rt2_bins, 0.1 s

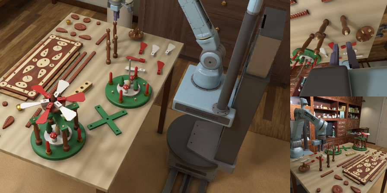R 600 8 177, 0 1 -100, 0 -100 -1, 18. Base. Camera -42 1494 1163, 20 -69 -69, -93 -35 8

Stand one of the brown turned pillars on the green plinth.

0 131 124 127 128 128 128 193 128 128 128
